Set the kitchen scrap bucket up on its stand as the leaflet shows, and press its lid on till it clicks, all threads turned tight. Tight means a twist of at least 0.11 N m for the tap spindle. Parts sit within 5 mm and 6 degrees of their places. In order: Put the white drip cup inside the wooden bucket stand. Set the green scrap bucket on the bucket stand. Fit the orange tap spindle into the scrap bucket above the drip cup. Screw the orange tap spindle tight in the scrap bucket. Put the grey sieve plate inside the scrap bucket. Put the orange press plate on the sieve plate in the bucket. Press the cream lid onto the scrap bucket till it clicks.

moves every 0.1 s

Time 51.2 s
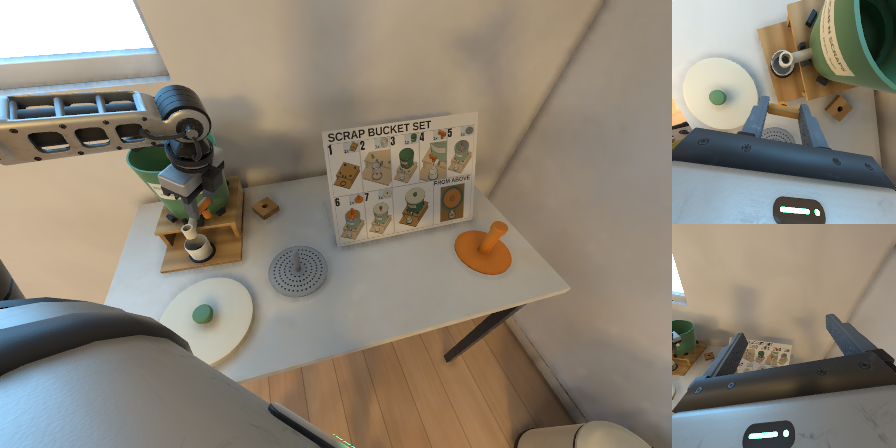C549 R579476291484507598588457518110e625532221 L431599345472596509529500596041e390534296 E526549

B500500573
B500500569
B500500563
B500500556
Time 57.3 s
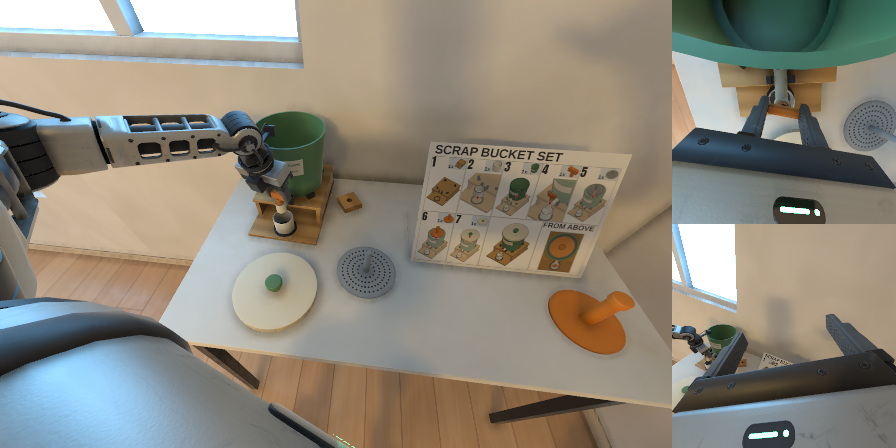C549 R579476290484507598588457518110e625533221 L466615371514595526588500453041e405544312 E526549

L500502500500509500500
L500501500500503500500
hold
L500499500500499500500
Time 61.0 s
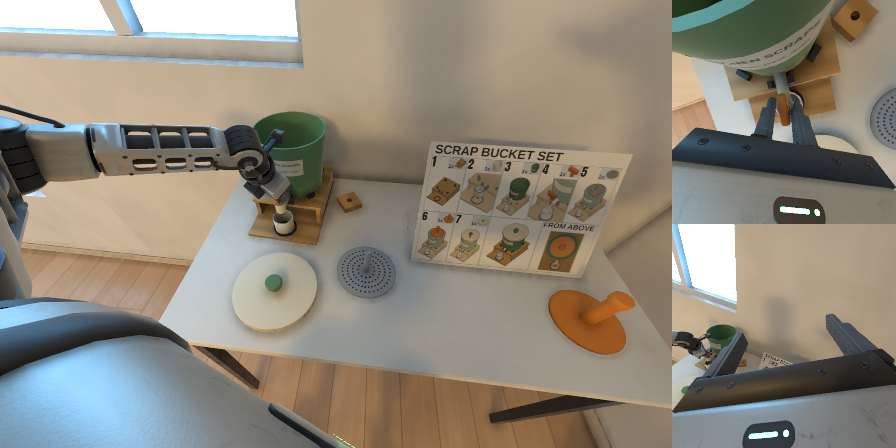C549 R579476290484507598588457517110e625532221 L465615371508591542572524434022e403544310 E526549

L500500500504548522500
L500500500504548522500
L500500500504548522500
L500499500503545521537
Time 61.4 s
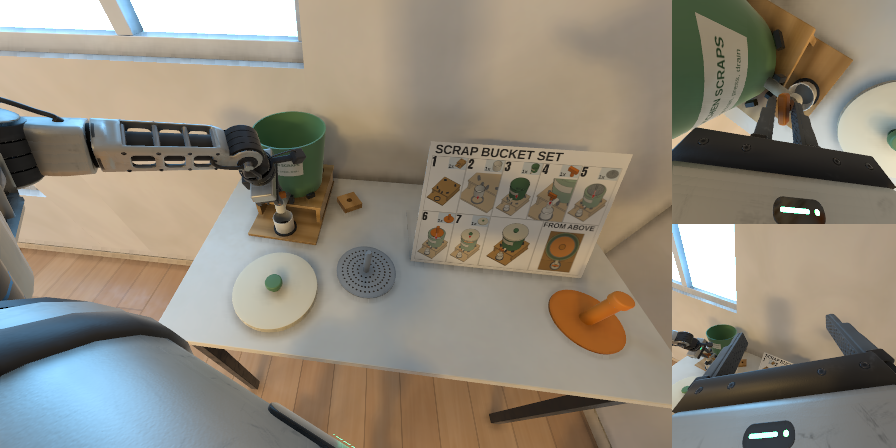C549 R579476290484507598588457517110e625532221 L465615371508591542500542409025e403542311 E526549

L500500501502528513500
hold
L500500500
L500500499500497498500
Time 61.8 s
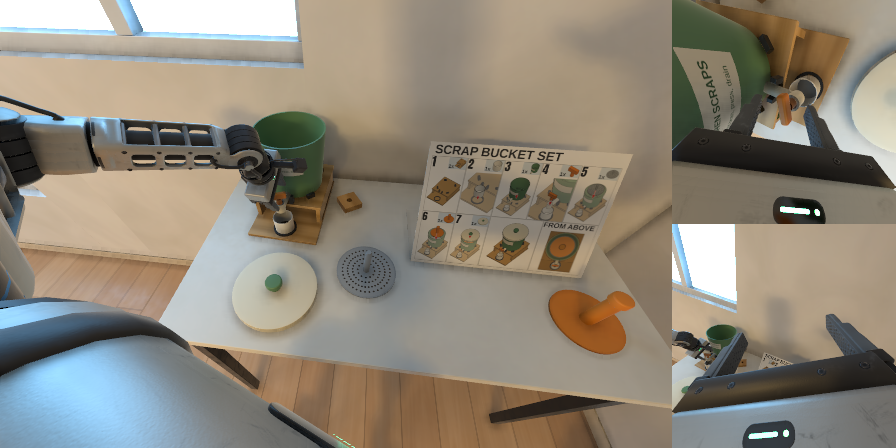C549 R579476290484507598588457518110e625532221 L465615371508591541483542411059e404541311 E526549

L500500500498479490500
L500500500497460482500
L500500500496452478500e500500500
L501500500496451477500
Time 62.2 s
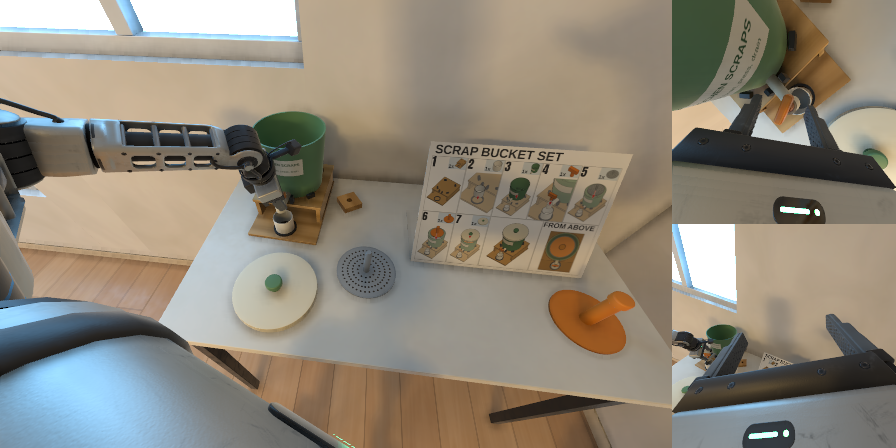C549 R579476290484507598588457518110e625532221 L465615371508591541546534418059e403542311 E526549

L500500500496451478500
L500500500496450478500
L500500500496450477500
L500500500496451477500
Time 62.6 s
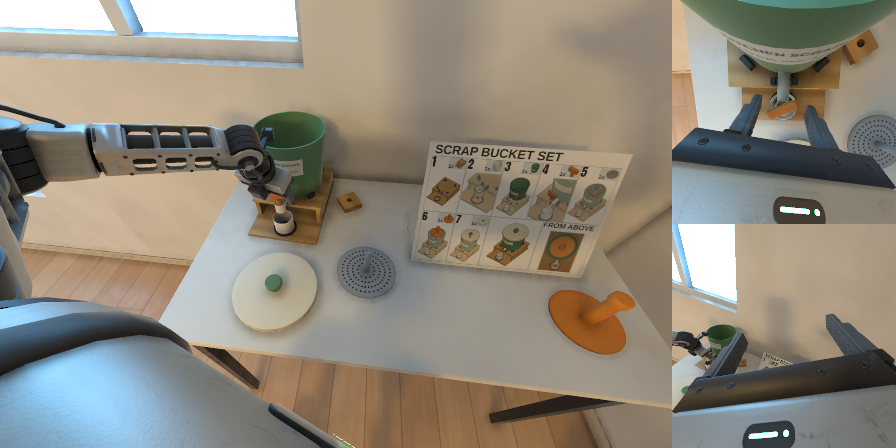C549 R579476290484507598588457518110e625532221 L465615371508591541596504473059e403544310 E526549

L499500500496451478500
L500500500496450478500
L501500500496450477500
L500500500496451477500e499501499
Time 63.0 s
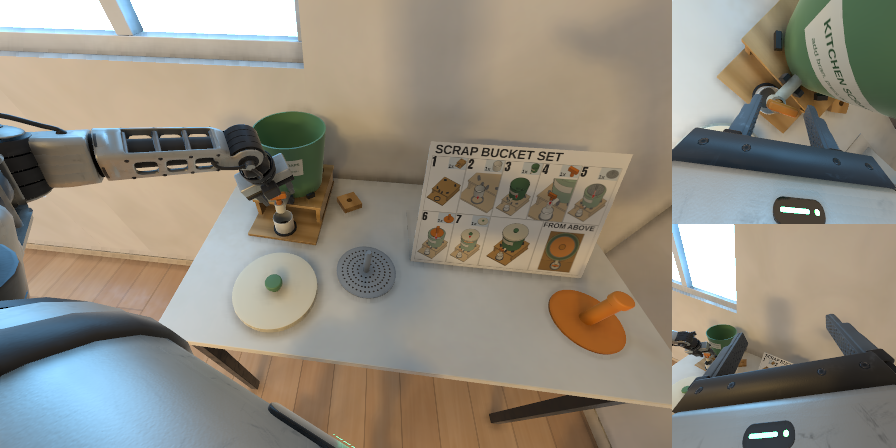C549 R579476290484507598588457518110e625532221 L465615371508591541589475537059e403546310 E526549

L499500500496451478500
L500499500496450478500
L501500500496450477500
L500500500496454479500
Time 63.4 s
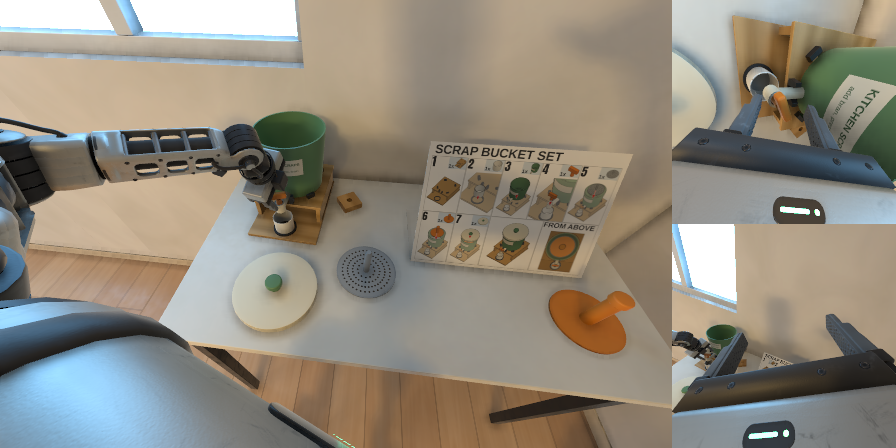C549 R579476290484507598588457518110e625532221 L465615371508591541519458589059e403547309 E526549

L500500500498471487500
hold
L500501500500499499500
L500500500500500500463
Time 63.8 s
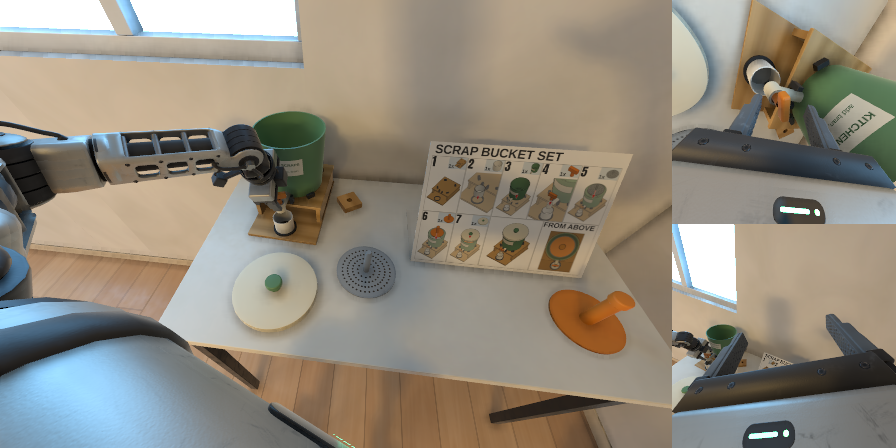C549 R579476290484507598588457518110e625532221 L465615371508591542500458591059e403548309 E526549

L499500500
hold
hold
hold
L500501500500500500497
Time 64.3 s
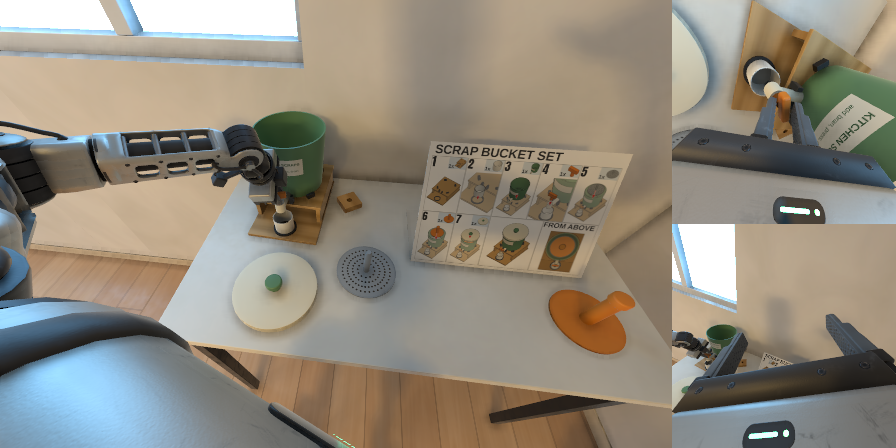C549 R579476290484507598588457518110e625532221 L465615371507591542500458591022e403548309 E526549

L500501500500500500496
hold
hold
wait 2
L499501501500500500503
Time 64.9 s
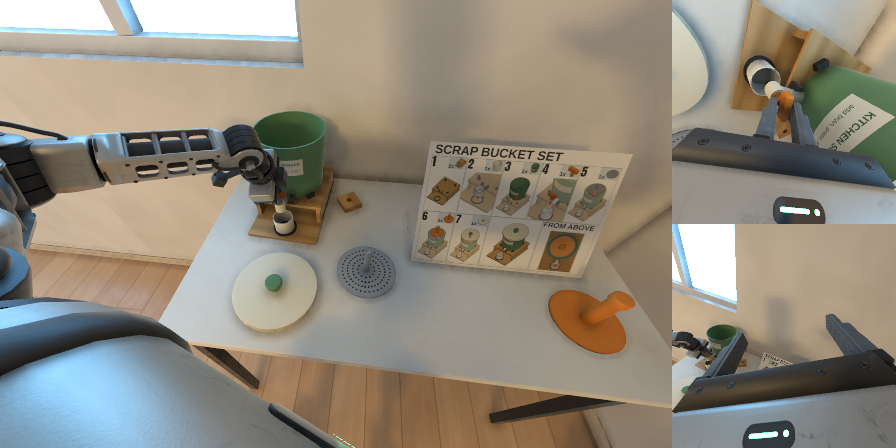C549 R579476290484507598588457518110e625532221 L465615371507591542500458591019e403548309 E526549

hold
hold
hold
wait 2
L500500500501521510500
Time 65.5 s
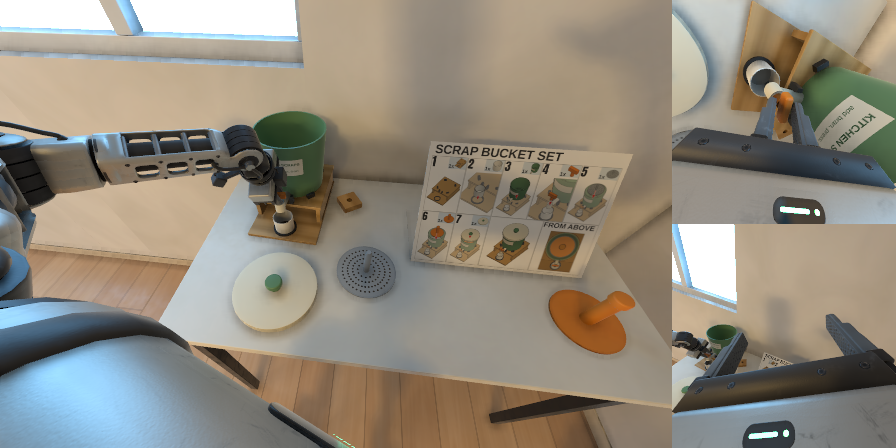C549 R579476290484507598588457518110e625532221 L465615371507591542504458591022e403548309 E526549

L500500500503542519500e500493502
L500500500504550522500
L500500500504550523497
L500500500504550523509
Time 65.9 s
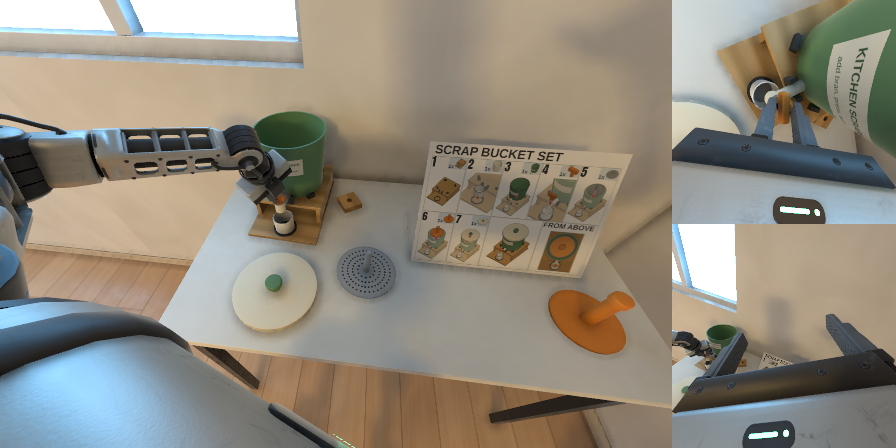C549 R579476290484507598588457518110e625533221 L465615371508591541569465564022e403546310 E526549

L500500500504550523500
L500500500504550523500
L500500500504550523500
L500500500504550523500e501492503
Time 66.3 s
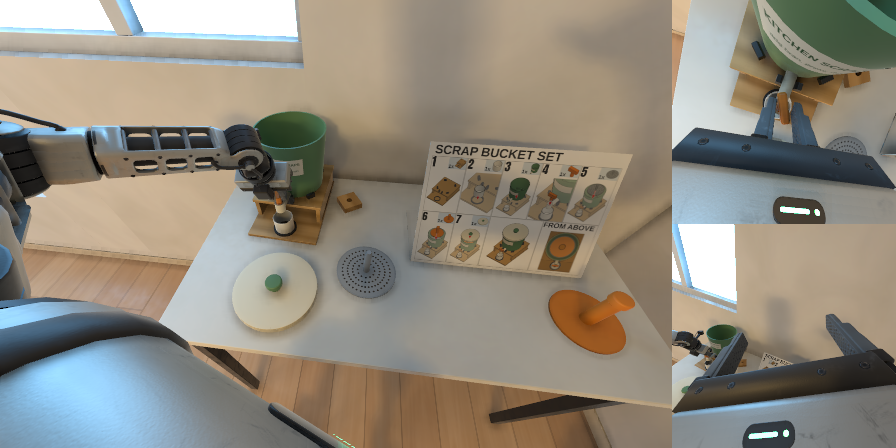C549 R579476290484507598588457518110e625533221 L465615371507591541600494495022e403545310 E526549

L500500500504550522500
L500500500504550522500
L500500500504550523500
L501500500504550523500
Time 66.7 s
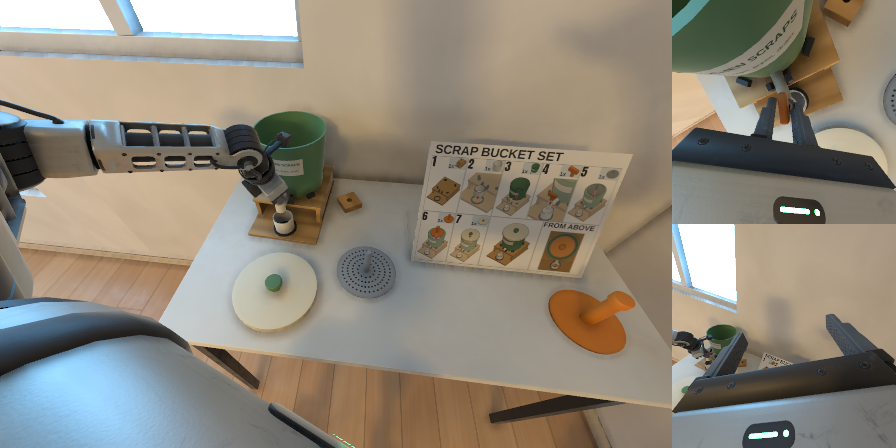C549 R579476290484507598588457517110e625532221 L465615371507591541557530424022e403543311 E526549

L501500500504550523500
L500500500504550522500
L500500500504547521537
L500500500503529513500
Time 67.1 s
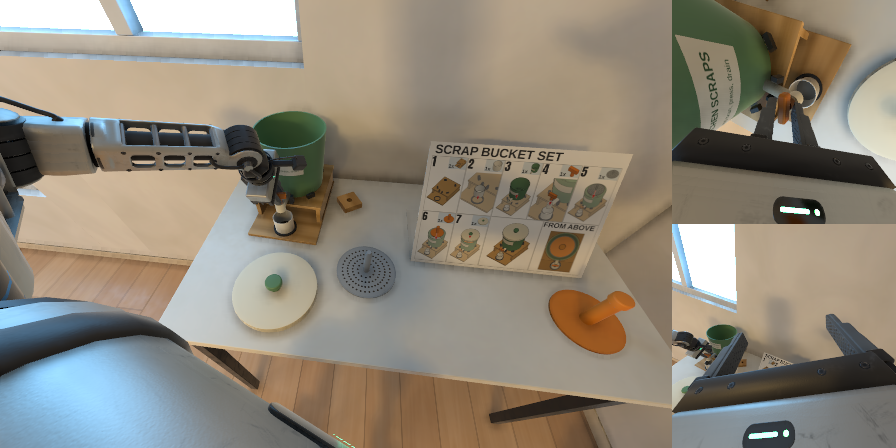C549 R579476290484507598588457518110e625532221 L465615371508591542484542411022e403542311 E526549

L500500500501510505500
hold
hold
hold
